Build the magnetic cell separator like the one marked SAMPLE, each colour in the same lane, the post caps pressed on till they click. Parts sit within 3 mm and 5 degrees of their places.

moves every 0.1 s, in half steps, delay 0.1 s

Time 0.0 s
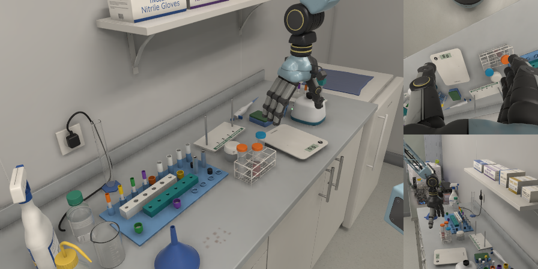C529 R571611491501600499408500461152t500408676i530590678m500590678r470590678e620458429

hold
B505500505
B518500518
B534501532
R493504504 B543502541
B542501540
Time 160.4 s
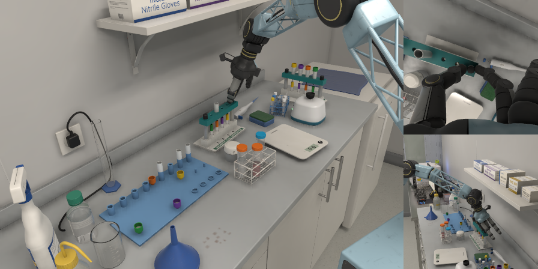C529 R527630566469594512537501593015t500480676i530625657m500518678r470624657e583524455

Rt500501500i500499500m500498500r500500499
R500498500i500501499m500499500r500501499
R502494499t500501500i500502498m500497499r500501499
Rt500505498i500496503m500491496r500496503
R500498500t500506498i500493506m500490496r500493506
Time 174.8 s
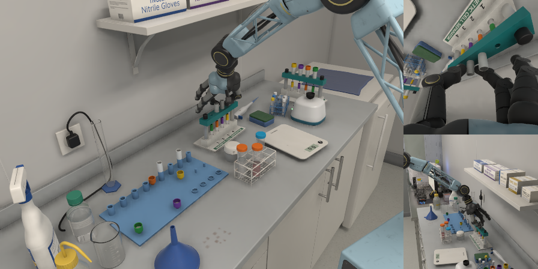C529 R515629551495586550400497495016t500479676i530595676m500518678r470594676e577512433

R499468498t500493500i500512494m500507500r500512494
R492462488i500517491r500516491e504490481
R485464476t500497500i500516490r500520488
R469476456i500514490m500501500
R458488439499502498500i500512491r500510493
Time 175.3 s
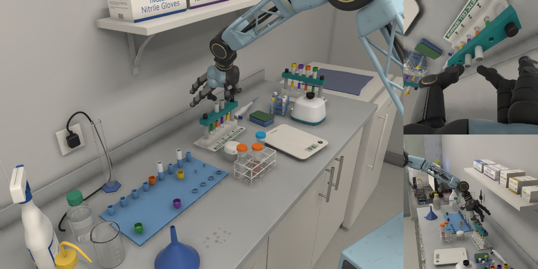C529 R513621547495586550400497494028t500473676i530613667m500525678r470613665e578510428

R446504423i500510492r500508494
R436514413501502497500r500507495
R433524407501500497500
R431530409
R431536411499500498500
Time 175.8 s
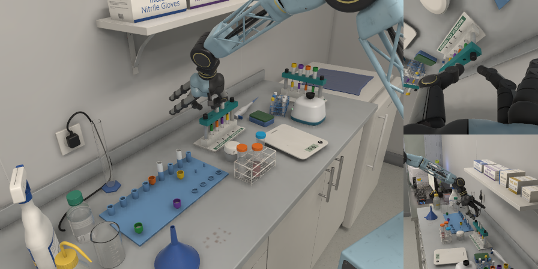C529 R495625522496586550400499495028t500473676i530624658m500525678r470625657e570510416

R431536411499500498500
R433534415
R440532422499500498500
R450532434
R459532448499498498500
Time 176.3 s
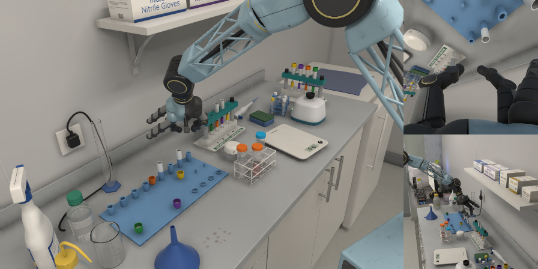C529 R479633502498587550400500495028t500473676i530624657m500525678r470625657e560514407

R477532467
R491530487
R498518497
R500508500
hold
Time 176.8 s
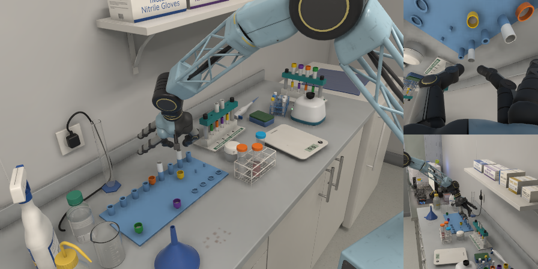C529 R474640496498587550400501495028t500473676i530624657m500525678r470625657e555517406

hold
hold
hold
R501508502
R499520503501500502500
R499528503
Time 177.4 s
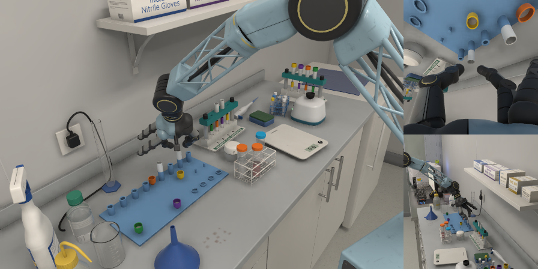C529 R475642496498587550400500495028t500473676i530624657m500525678r470625657e555518406

R500528500
R500526500
R502524499
R502516499
hold
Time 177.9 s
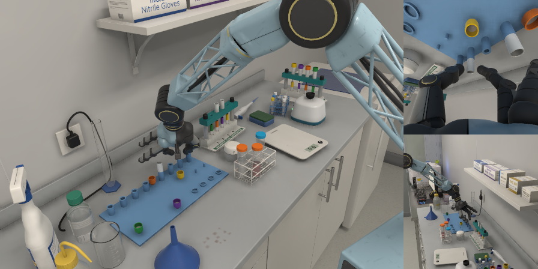C529 R475649496498586550400500495028t500473676i530624657m500525678r470625657e552520406

R500500500
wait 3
R500500500t500503500m500496500
R500502500t500505500m500494500
Rt500505500
R500500500t500505500m500494500
Rt500505500m500494500
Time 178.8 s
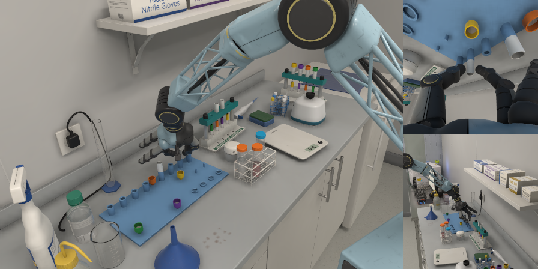C529 R474649496497586550400500495019t500477676i530624657m500519678r470625657e551520406

R500500500499502498500t500505500m500494500
Rt500501499m500497498
R500500500500500500500t500504498i500498502m500491496r500498502
R500498500t500508497i500494505m500486494r500494506
R500492500t500510496i500492506m500486494r500492507
